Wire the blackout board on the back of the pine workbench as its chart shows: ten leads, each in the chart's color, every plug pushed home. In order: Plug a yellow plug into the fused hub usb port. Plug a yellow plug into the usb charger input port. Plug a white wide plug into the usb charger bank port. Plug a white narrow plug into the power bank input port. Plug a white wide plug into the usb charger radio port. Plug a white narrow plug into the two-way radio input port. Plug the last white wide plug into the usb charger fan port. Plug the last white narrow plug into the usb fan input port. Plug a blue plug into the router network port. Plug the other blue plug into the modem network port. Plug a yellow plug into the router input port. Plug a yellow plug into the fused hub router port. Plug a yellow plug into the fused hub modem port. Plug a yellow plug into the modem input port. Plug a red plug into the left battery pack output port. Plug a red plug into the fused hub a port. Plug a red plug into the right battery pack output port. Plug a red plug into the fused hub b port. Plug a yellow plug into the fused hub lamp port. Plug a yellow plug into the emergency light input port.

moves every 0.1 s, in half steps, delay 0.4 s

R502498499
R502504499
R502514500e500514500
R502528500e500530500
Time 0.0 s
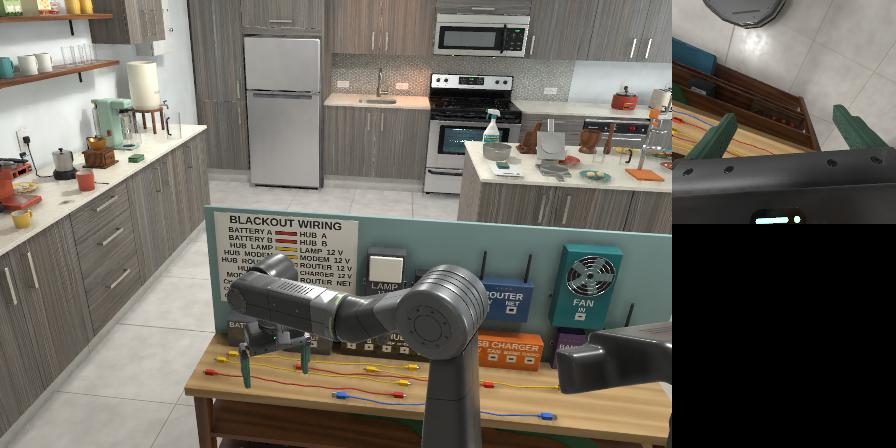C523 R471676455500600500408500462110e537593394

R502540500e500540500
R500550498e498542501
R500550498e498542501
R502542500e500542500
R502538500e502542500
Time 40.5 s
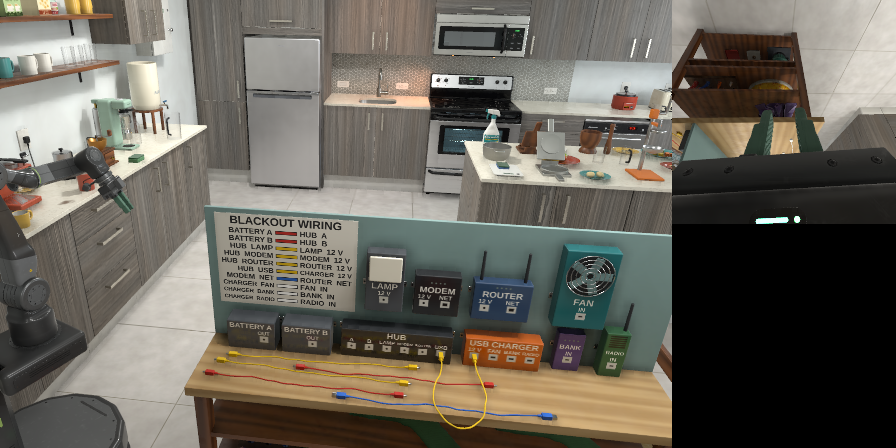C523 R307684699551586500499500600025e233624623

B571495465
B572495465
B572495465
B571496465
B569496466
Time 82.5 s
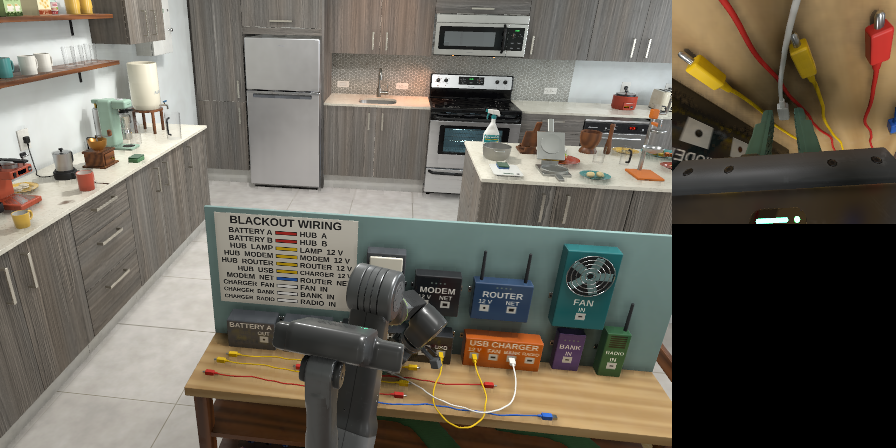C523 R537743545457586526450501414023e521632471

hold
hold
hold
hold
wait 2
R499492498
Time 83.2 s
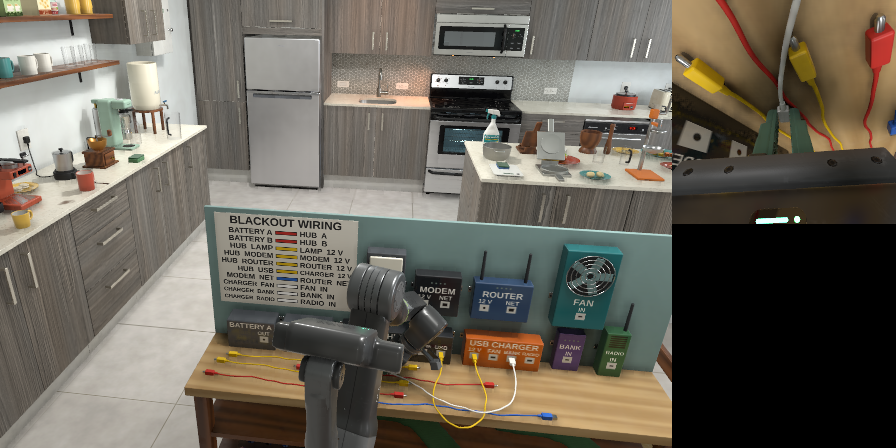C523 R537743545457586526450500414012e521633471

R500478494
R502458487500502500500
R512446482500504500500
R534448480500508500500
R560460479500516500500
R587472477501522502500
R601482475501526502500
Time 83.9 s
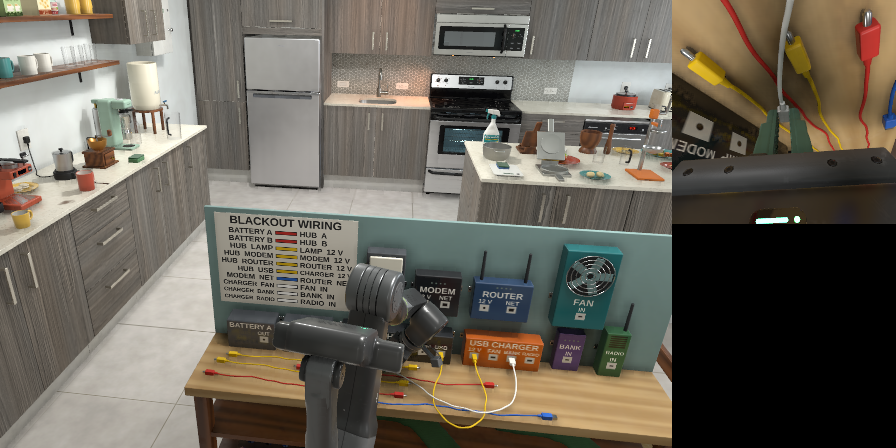C523 R538737544457586526449501414012e519630466

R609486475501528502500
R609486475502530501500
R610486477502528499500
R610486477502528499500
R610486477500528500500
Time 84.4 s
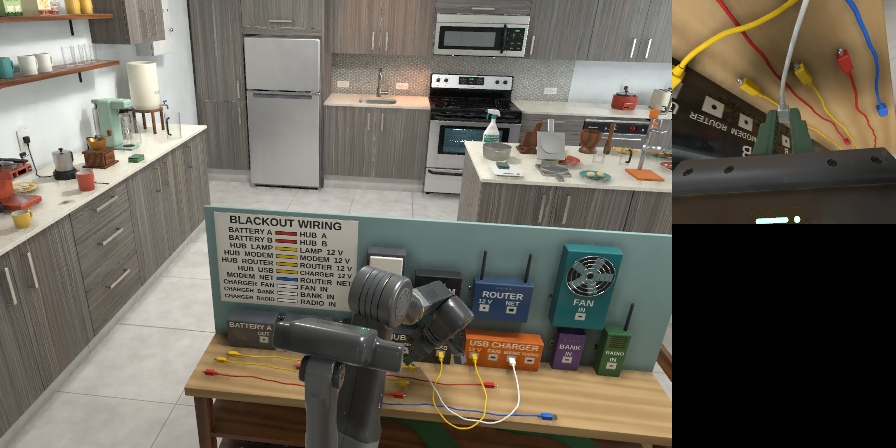C523 R556729539461586533436500423013e523630462

R610488479500530500500
R610492485502530499500
R610498491502528499500
R612502497500528500500
R613504501499528498500
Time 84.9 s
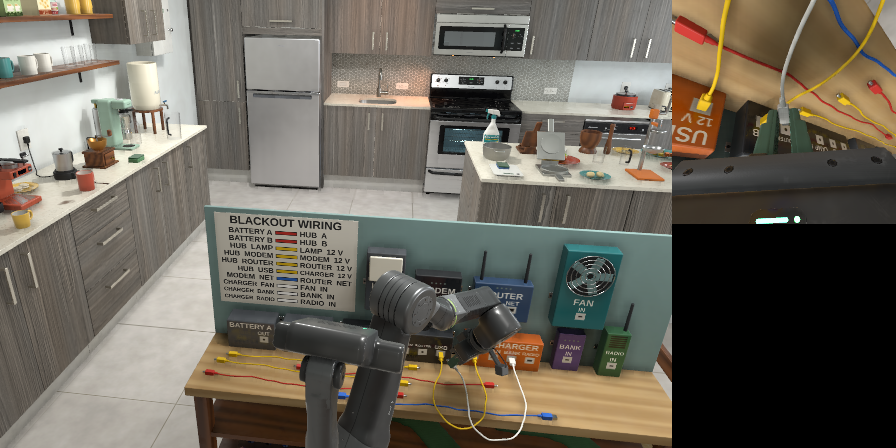C523 R589725532471585544417500445012e537633461

R613504503501530498500
R613504501502530499500
R613506501500528500500
R613506503499528498500
R615504502499530498500
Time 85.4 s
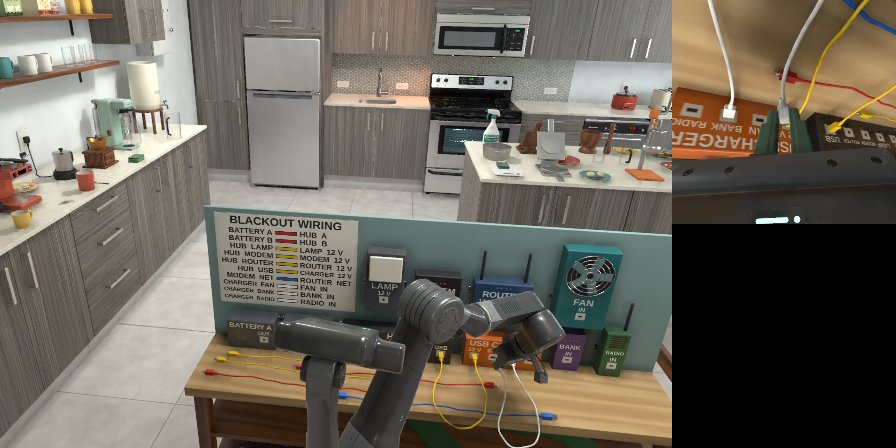C523 R619726531483585550405500469012e552641465

R613504501501530498500
R605510503501526498500
R592514509501524498500
R564522519502516499500
R539526526500510500500
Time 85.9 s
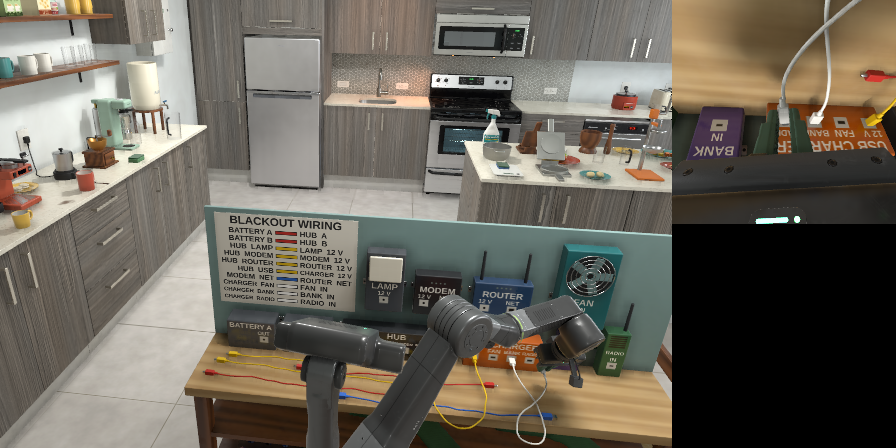C523 R648727532496585553400500493012e566651468

R517522524
R503512518
R498502509501500498500
R497500503
hold
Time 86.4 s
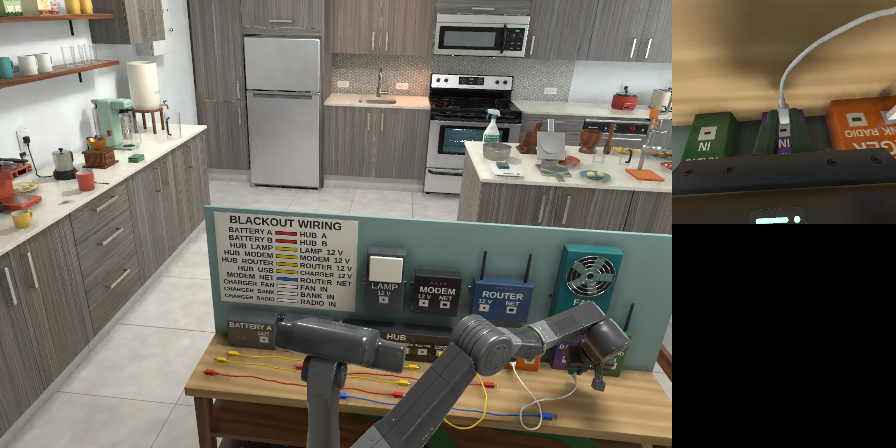C523 R670733536505585553401499511012e579667474

hold
R500498515502500499500
R502498529
R501500531502500499500
R501496525
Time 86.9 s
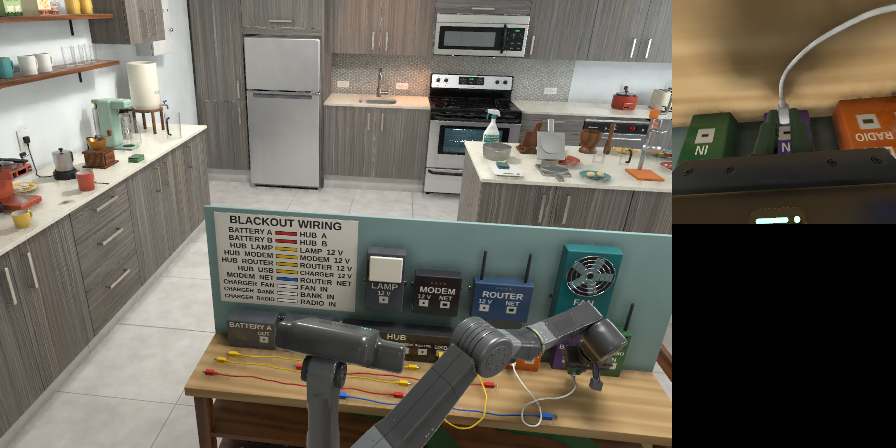C523 R670735538506585553401500511012e579668475

R500496521
R499498519
R500498515
R501498510
R502500514
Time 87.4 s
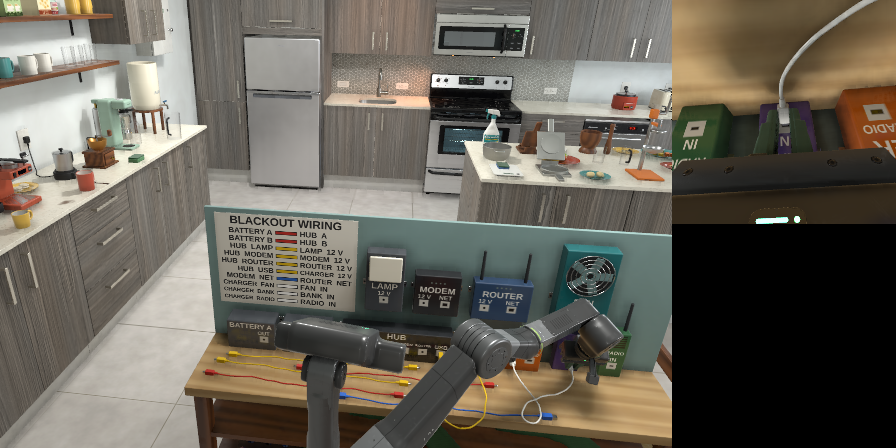C523 R670735545506584554401500511012e580672479

R501502518
hold
hold
hold
R501494502
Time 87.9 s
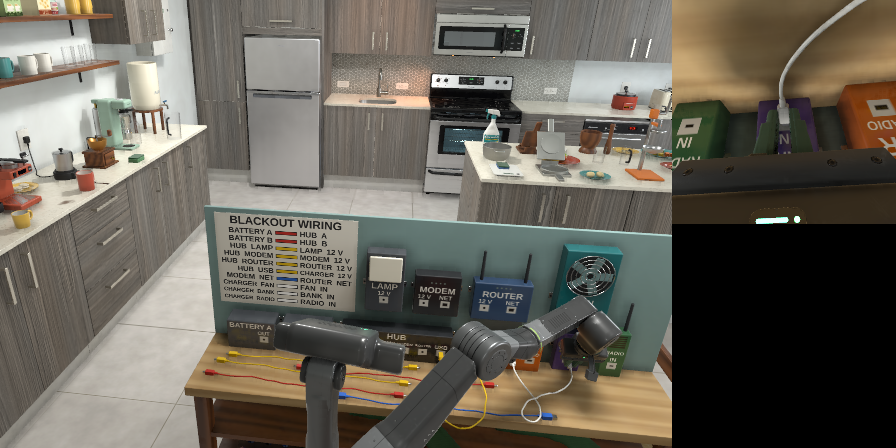C523 R671735547506585553401500511012e581675480

R498494492
R496494478
R494496464502500499500
R494494458
R493494460
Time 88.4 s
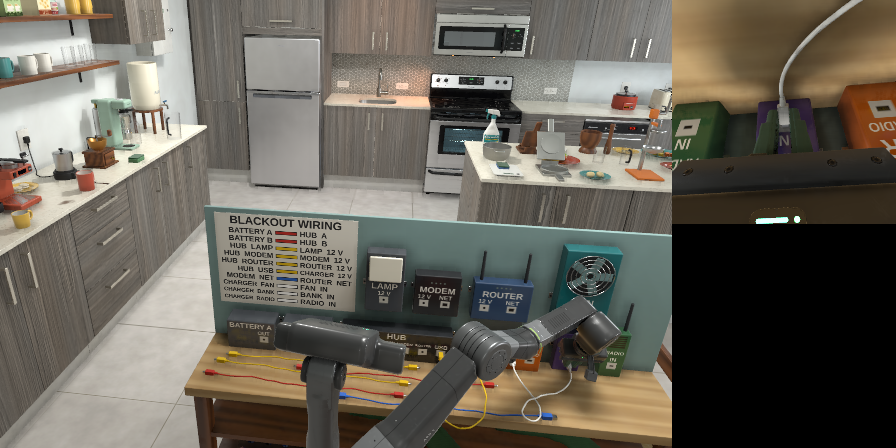C523 R671735547506584554401500511012e581673480

R495496474
R497498488
hold
hold
hold
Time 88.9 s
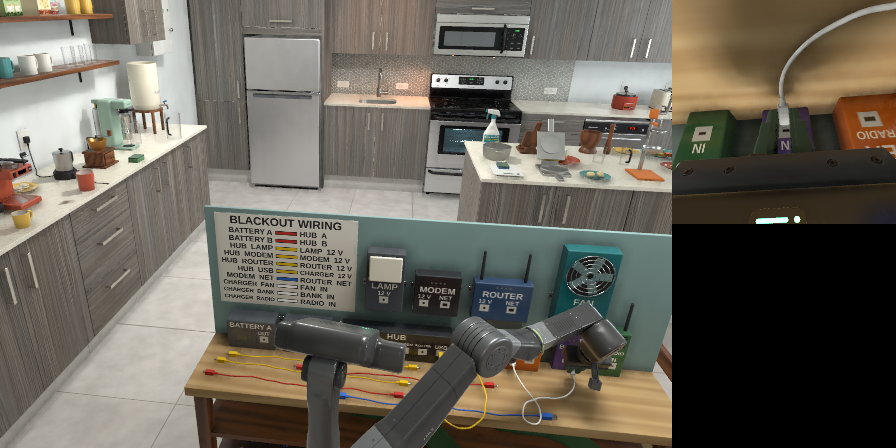C523 R670734538507583555401501511012e579667474

R501498516490500501500
R502500530484500502500
R502502535486500502500
R501500525492500500500
R500496521
R501496518
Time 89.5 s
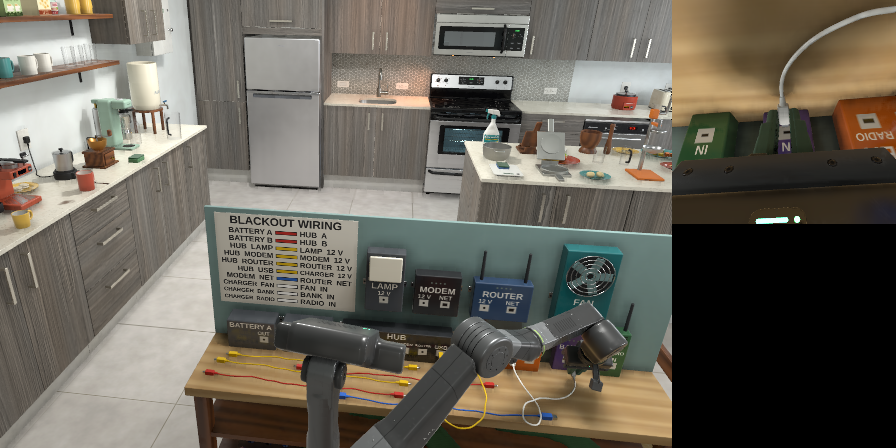C523 R670735540506586551401500511012e580671478

R501498516
R499500513
R499500517
R500502521
hold
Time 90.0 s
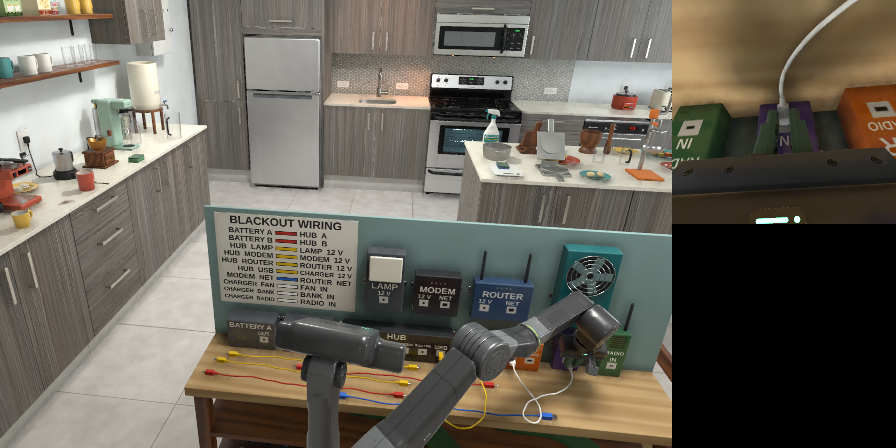C523 R671735547505589546401500511012e582678483

hold
hold
hold
R497498505
R495498491
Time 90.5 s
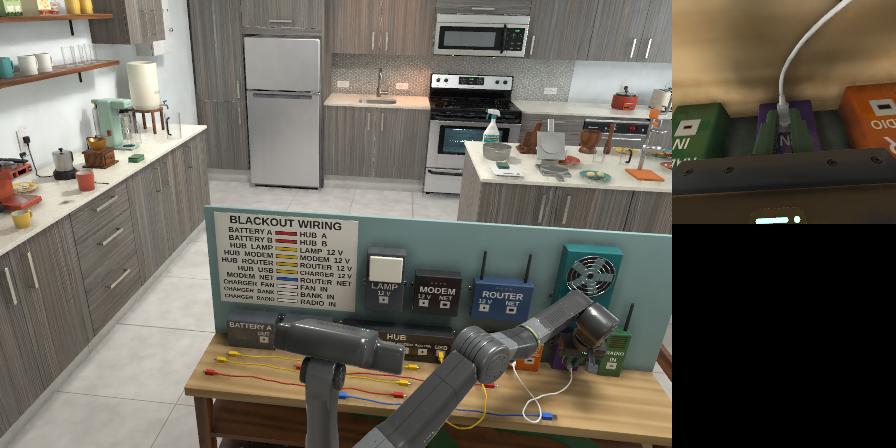C523 R671735547505590544401500511012e583680484

R495496474
R493494460
R493494454
R494496456
R496496470
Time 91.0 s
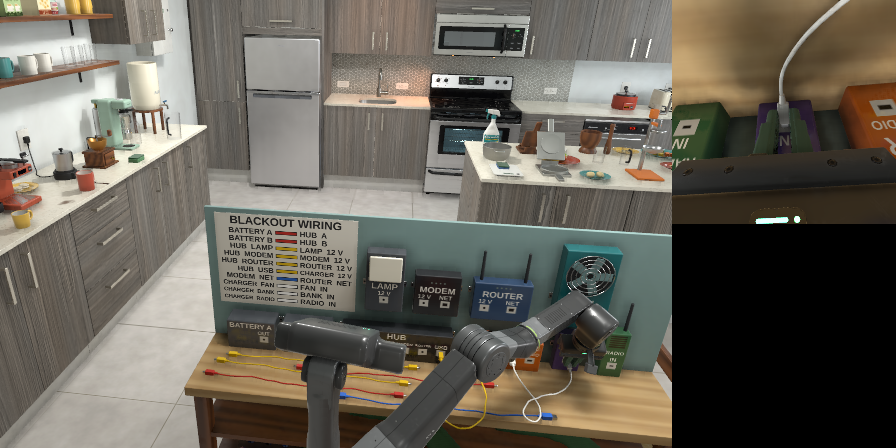C523 R671736547505589546401500511012e581676482

R496496487
hold
hold
hold
R500498523
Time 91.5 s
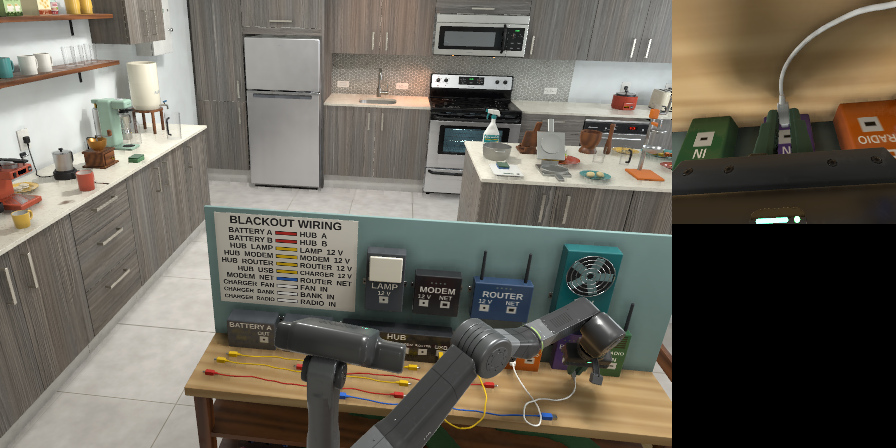C523 R670735538505589546401500511012e580670477

R502500543502500499500
R502504545
R502500530
R502498520
R501496518
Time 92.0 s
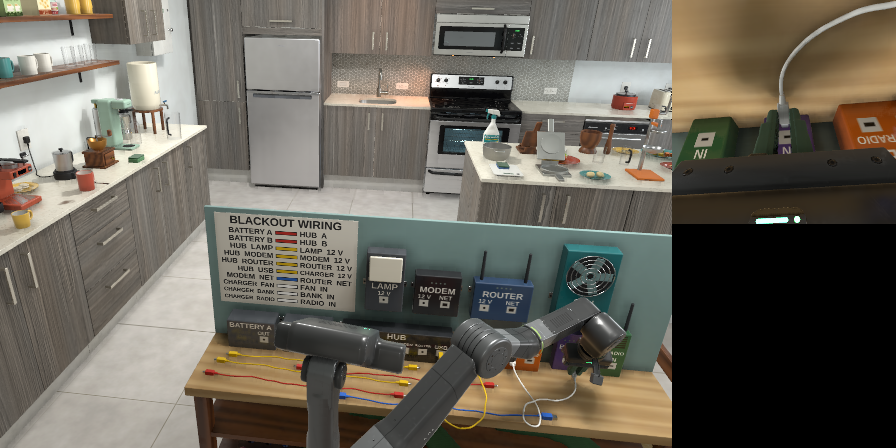C523 R670735540505589546401500511012e581673480

R499498517
R498498515502500499500
R500500521
R501500525
R501500525
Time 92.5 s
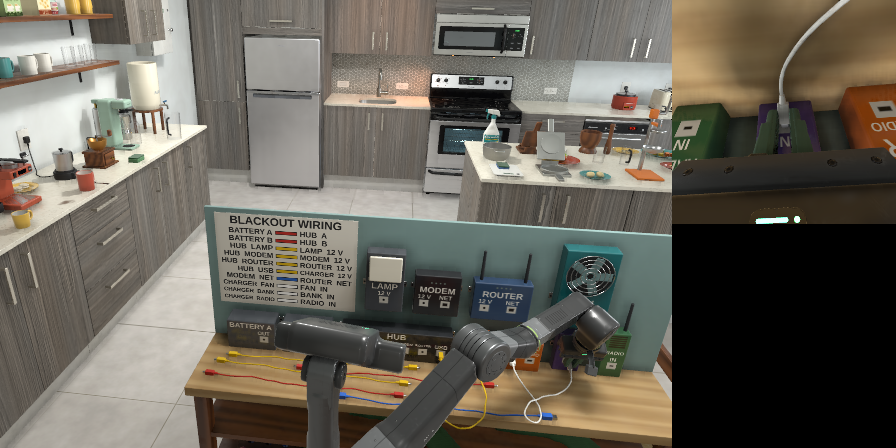C523 R671736548505589546401500511012e582678483

hold
hold
hold
R499496502
R497496488
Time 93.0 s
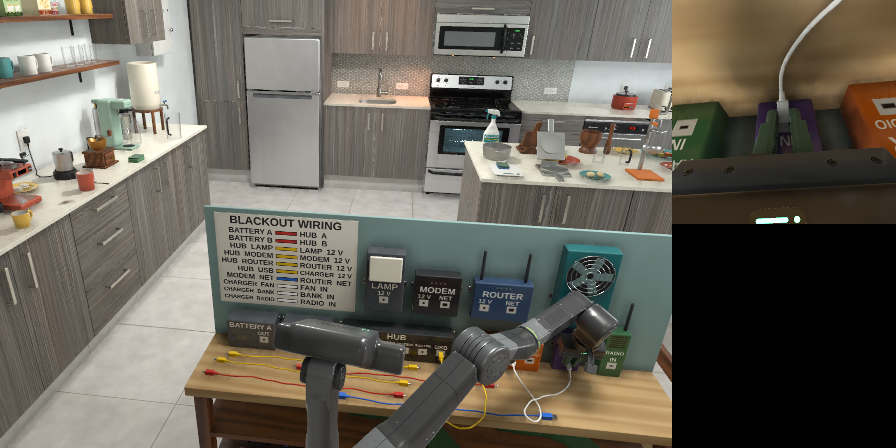C523 R671736549505589545401500511012e583681485

R494494471
R492494457
R493494452
R493496454
R495498466
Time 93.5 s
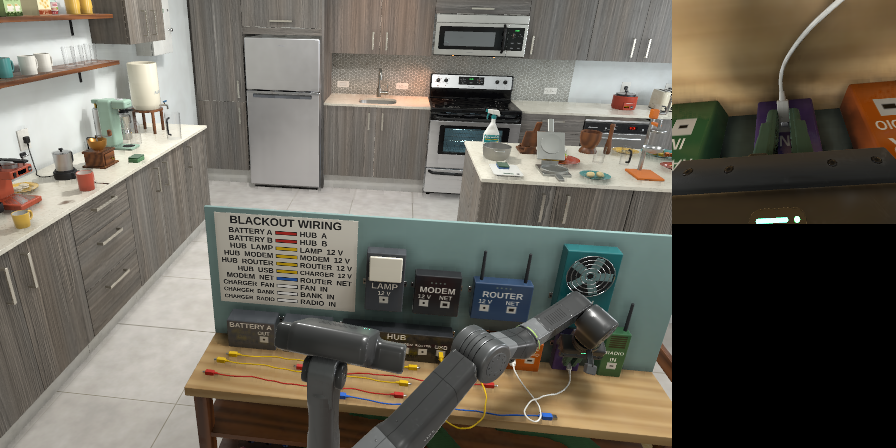C523 R671736549505588547401500511012e582678484

R495496483
hold
hold
hold
R496502495496500501500
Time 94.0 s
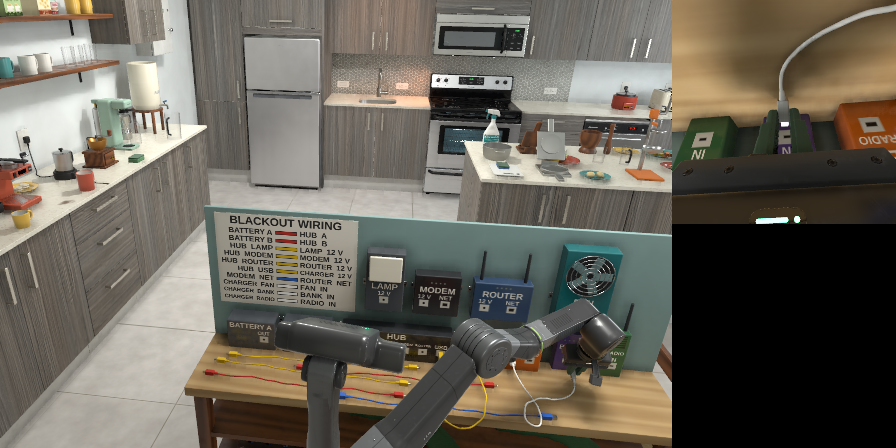C523 R670736538505588547401500511012e580670477

R495506491490500501500
R492514486482500501500
R487518483476500503500
R486522481474502503500
R488520480474502503500
R491516484480500502500
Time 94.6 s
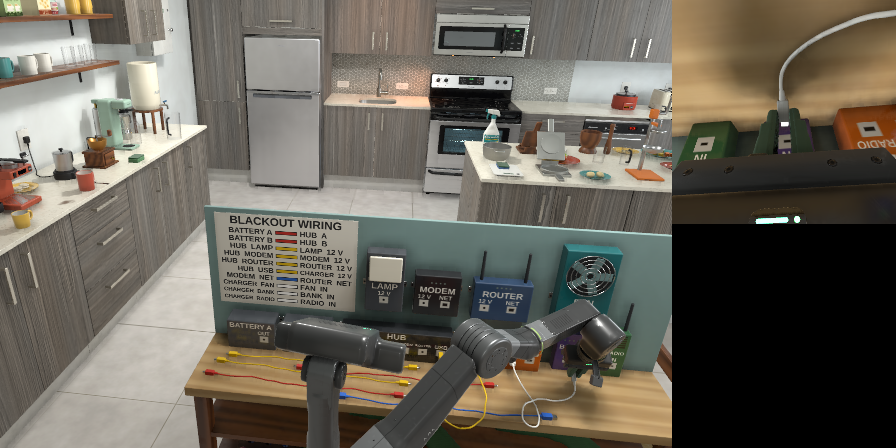C523 R669737536505590542401500511012e580671478

R493510490486500502500
R494506493
R496504495498500501517
R497504497
hold
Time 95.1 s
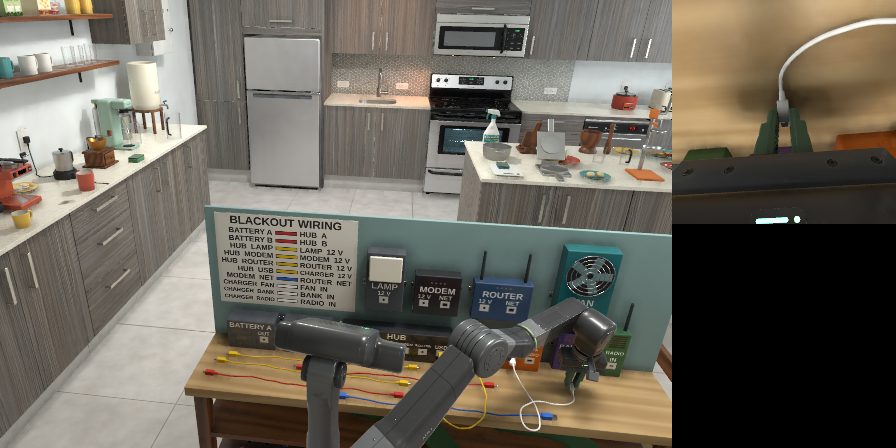C523 R667742532503597523401500511012e580675483

hold
hold
hold
hold
hold
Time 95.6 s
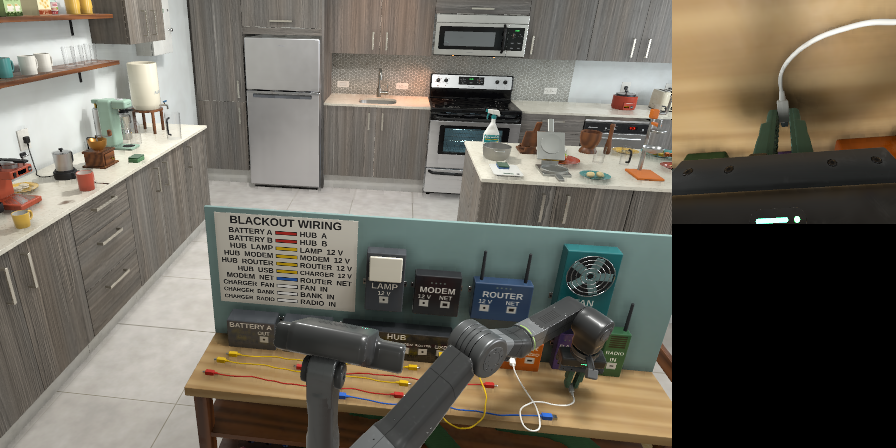C523 R667743532503598520401500512028e580675483

R498486499500500500494
R498476499
R495466497504508499500
R495462497508516498500
R495468495512528497500
R494482493513538496500
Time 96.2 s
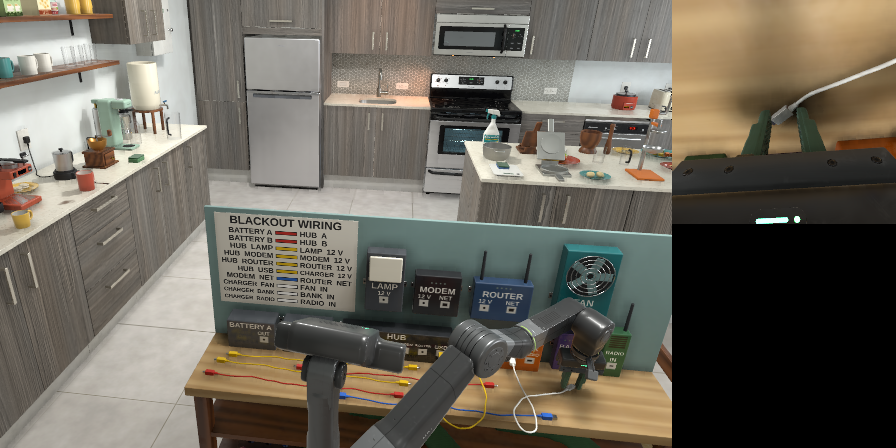C523 R667741532502598520401500512029e580675483

R491492492517544495500
R492494494517546493500
R493494491516546491500
R493496491516546489500
R493496490513544488500
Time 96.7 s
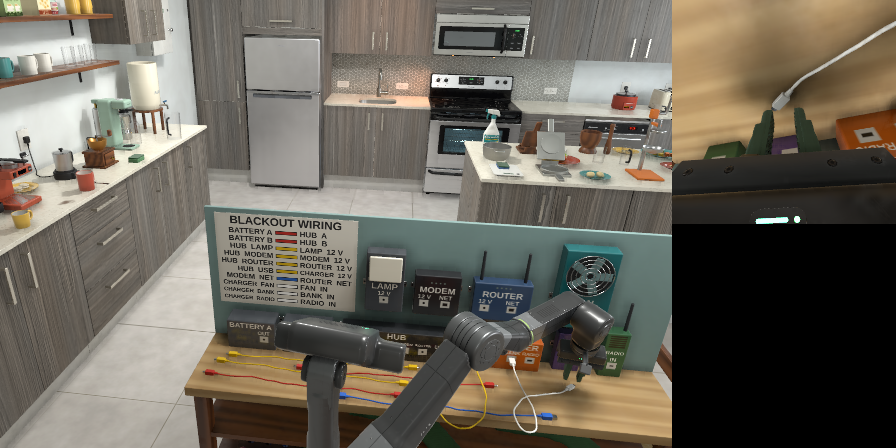C523 R666735531509596527405500531023e575666479

R493496491511538488500
R496496493510528491500
R497496497507518494500
hold
R498496499499504498500
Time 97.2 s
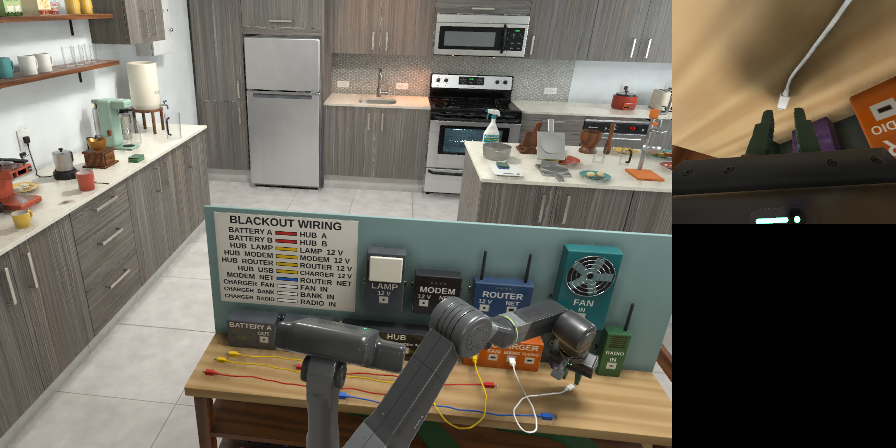C523 R664734529532589532429500570023e564652474

hold
R498498499500500500500
hold
hold
R502506501500504500500
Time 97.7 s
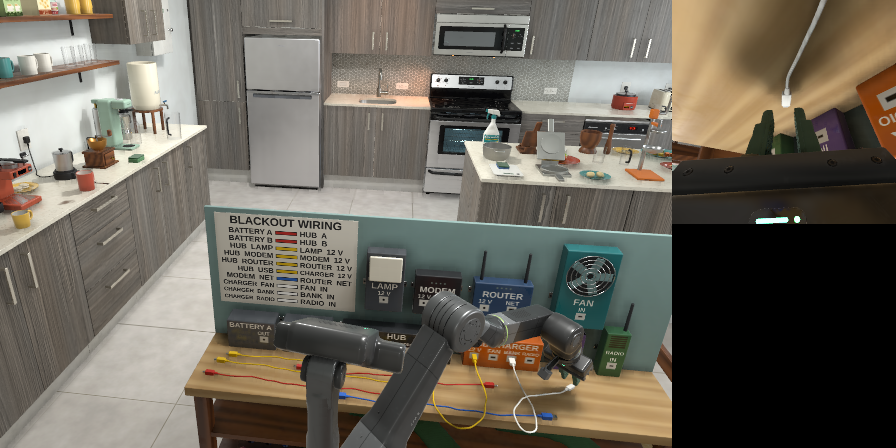C523 R664734529539587531438500578023e562651474

R509514508500510500500
R513526515500514500500
R513532517499516498500
R507534510499512498500
R501528504
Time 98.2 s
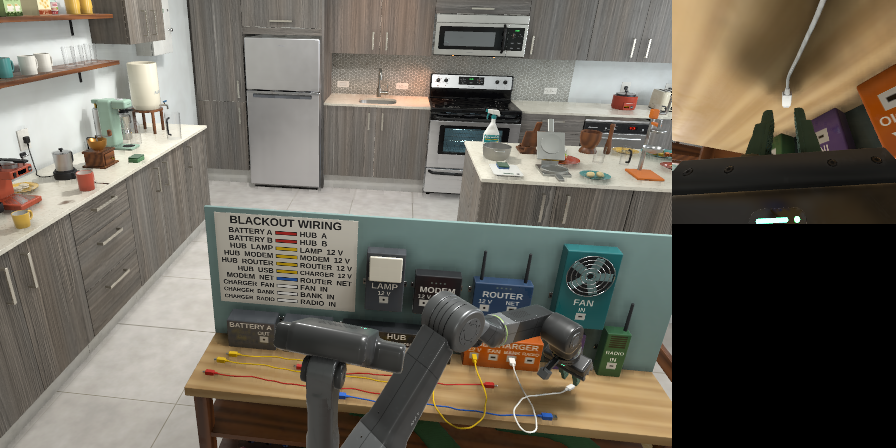C523 R665735529539587530439500579023e563652475

R499518498
R499512498
hold
hold
R499502498500500500477
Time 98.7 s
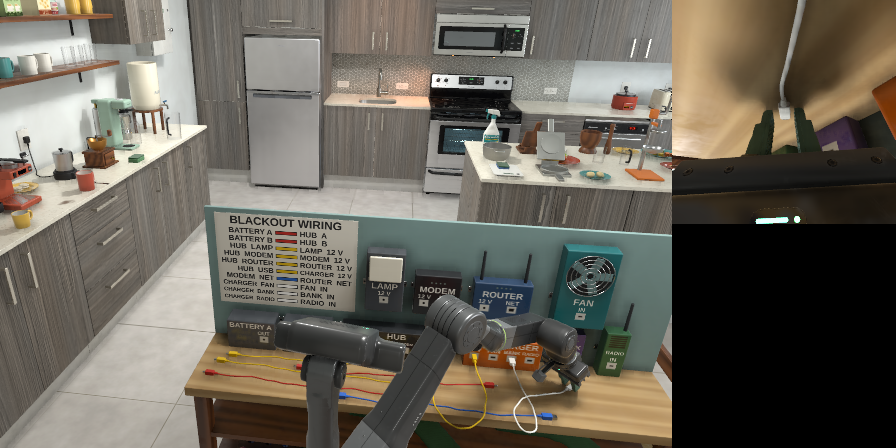C523 R667743532543587526447501585023e566657479

hold
hold
hold
hold
hold
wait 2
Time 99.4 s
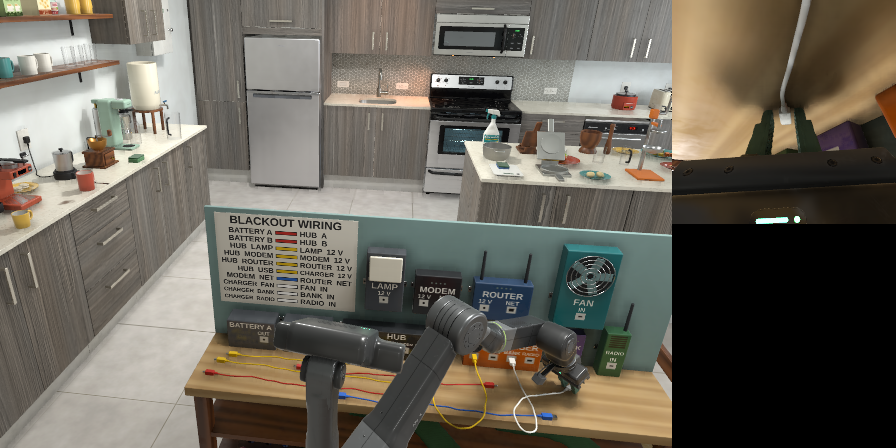C523 R667744532543586526447500585012e566657479

R498492494
R497480490
R496460487
R496446485502496499500
R499448488502484499500
R500460494500472500500
R502474499500462500500
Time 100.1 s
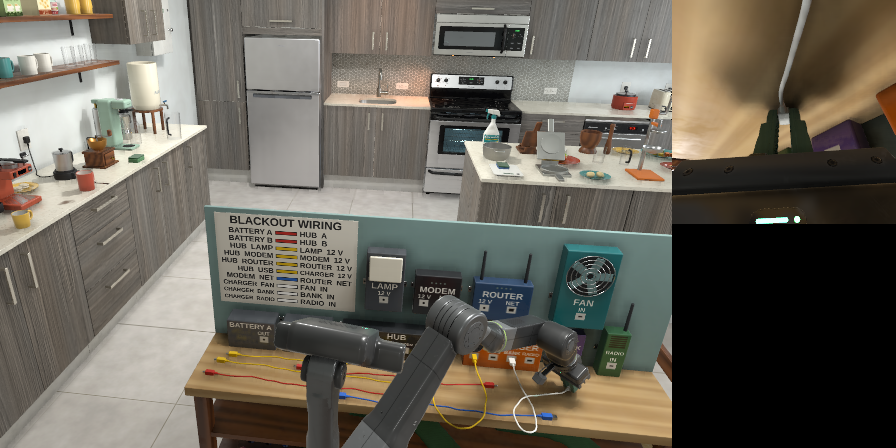C523 R667743531543587526447501585012e565656478

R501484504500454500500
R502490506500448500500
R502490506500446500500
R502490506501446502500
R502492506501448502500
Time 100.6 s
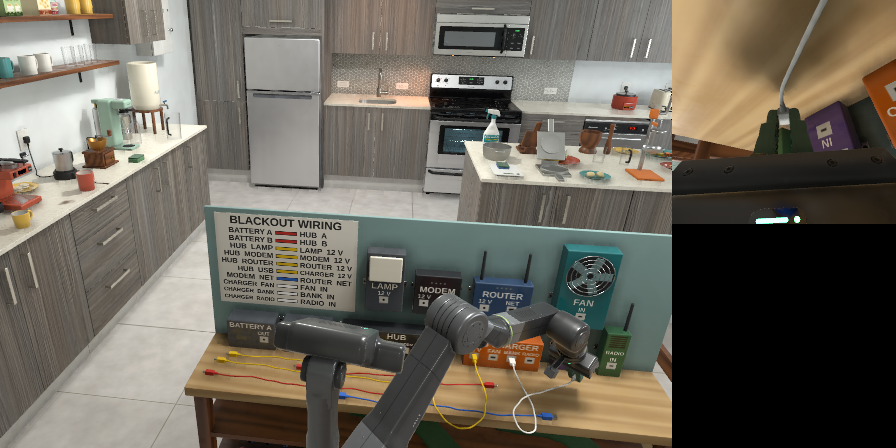C523 R668732529536586536429500570012e566653473

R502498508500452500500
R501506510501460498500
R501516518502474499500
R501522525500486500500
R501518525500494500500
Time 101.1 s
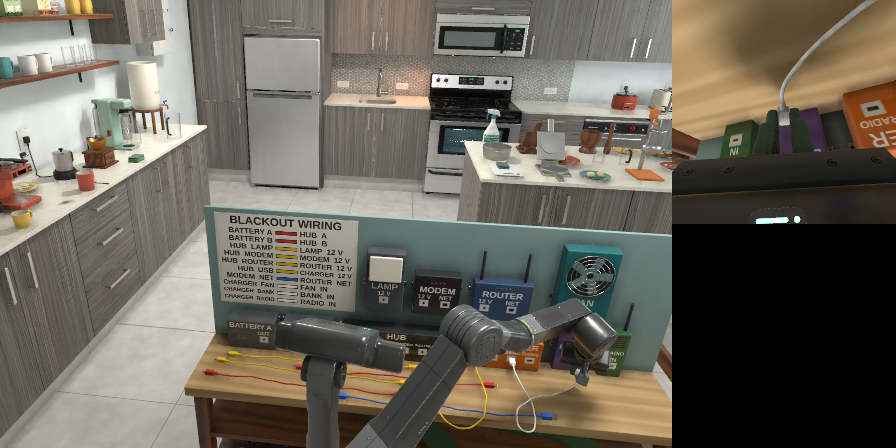C523 R669730531514587548404500529012e575661472

R499510517
R498504507
R498500501500500500500
hold
hold
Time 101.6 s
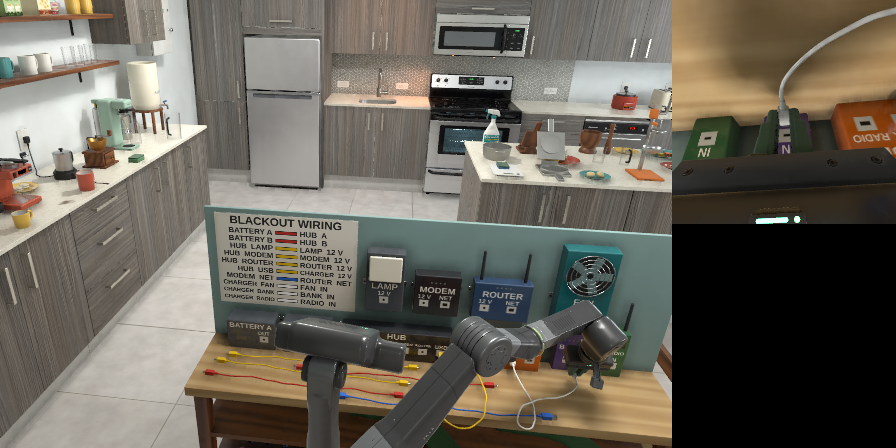C523 R669734537506587550401500511012e579668475

R499496498494500500500
R499496498488500501500
R498496499480500502500
R498496499473500501500
R498496501476500503500
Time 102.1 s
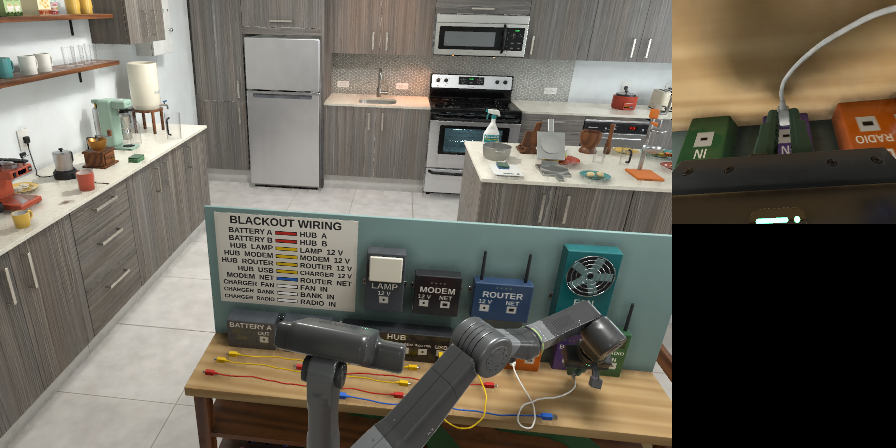C523 R670735537506587548401500511012e580669476

R498498499484500502500
R499498498492500500500
R498498499
hold
hold
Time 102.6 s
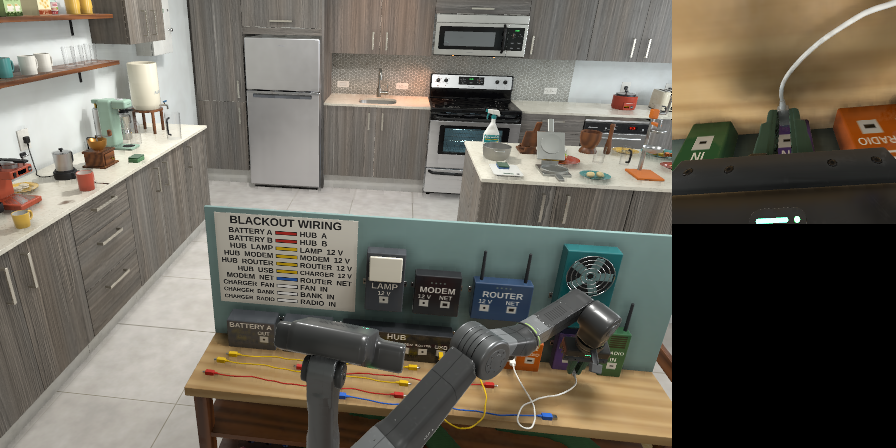C523 R670735538504595531401500511012e582677483

hold
R496496499 B500499500
R491496498 B500498500
R489498499 B500496500
R485498498 B501494500
R483498499 B501492500
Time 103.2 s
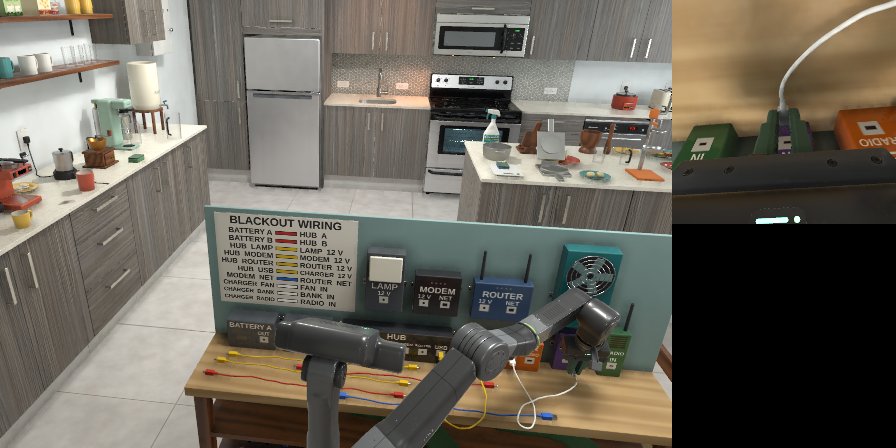C523 R670735538504595530401500511012e582677483

R479498500 B501490500
R477498498 B500489500
R475496499 B501488500
R471496500 B501487500
R469498501 B501486500
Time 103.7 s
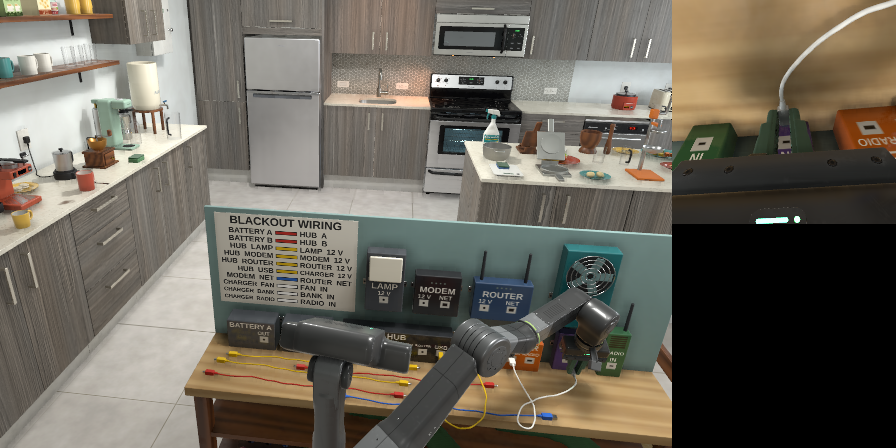C523 R669735538504595530401500511012e582672482

R466498499 B501485500
R466496499 B501484500
R467498501 B501484500
R466498499 B501484500
R465498500 B502484500
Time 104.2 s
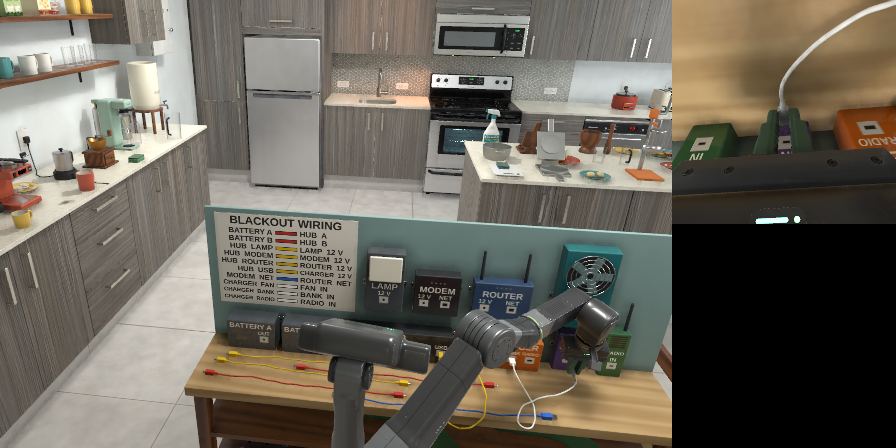C523 R669735538504595530401500511012e583665481

R465496500 B502483500
R465498502 B501484500
R466496499 B501484500
R468496499 B501485499
R471498500 B501486499
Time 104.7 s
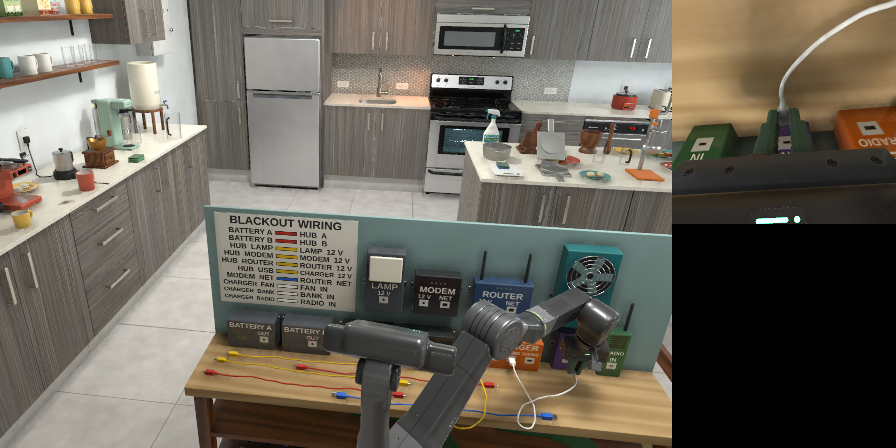C523 R669735538504595530401500511012e586658479

R471500500 B501487500
R473496500 B501488501
R477496498 B501490500
R481498499 B501491500
R484496501 B500492500
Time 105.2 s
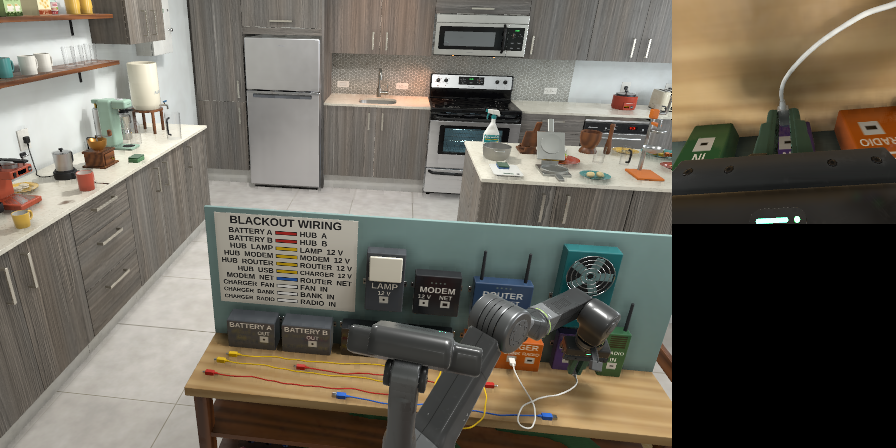C523 R670735537504595530401500512012e588654477

R487498499 B500494500
R491498496 B500496500
R493498498
R496498499
hold
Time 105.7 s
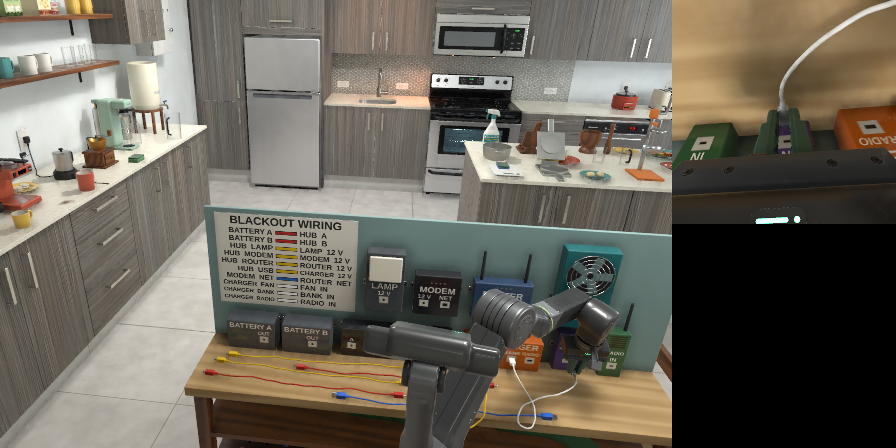C523 R670735538504595530401500512012e590650476

hold
hold
R501500516506500498500
R503500532512500499500
R502500535510500499500
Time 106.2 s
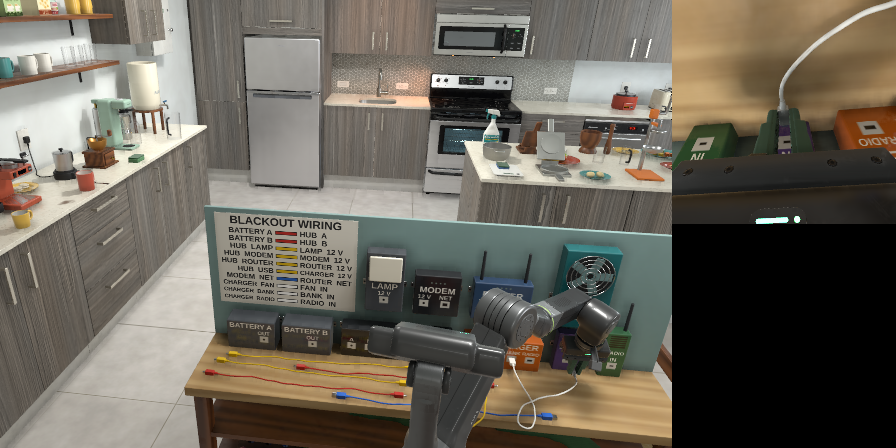C523 R670734538504595530401500511012e590650476

R501498527
R501498518
R501498512
R500496508504500499500
R498496507506500498500
R497494505508500498500
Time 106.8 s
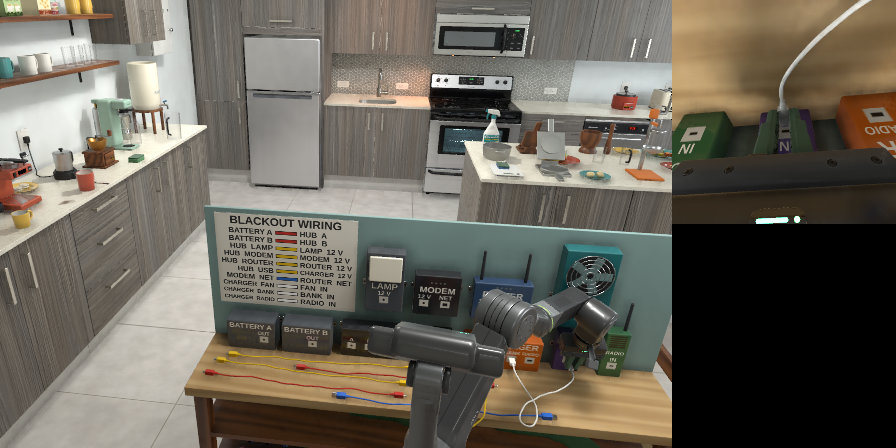C523 R670735545504593535401500511012e591652479

R498494507510500499500
R498494509512500499500
R499494513512500499500
R500494515
R501494516
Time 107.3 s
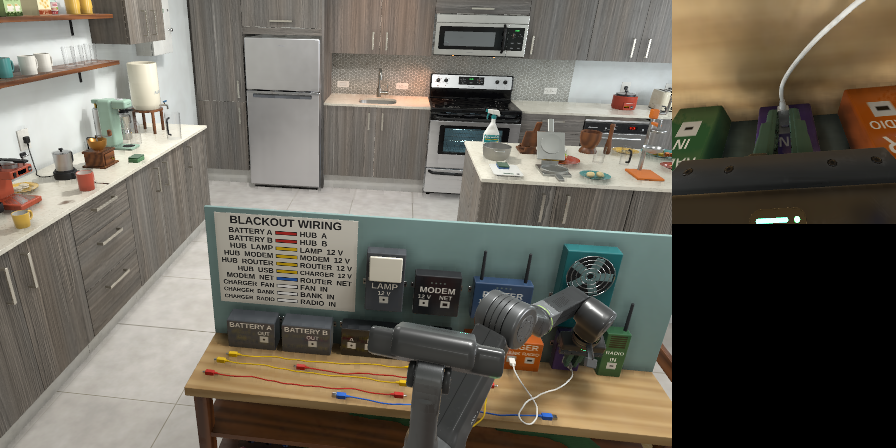C523 R671735547505592538401500512012e591652479

hold
hold
R499492513
hold
R499490513
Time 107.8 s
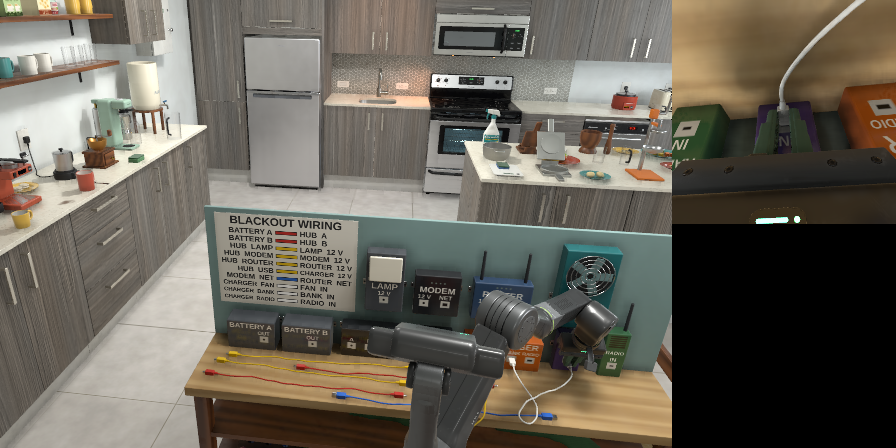C523 R671735547504591541401500512012e592652478

R499488513
R500488515
R499490513
hold
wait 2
R500496506
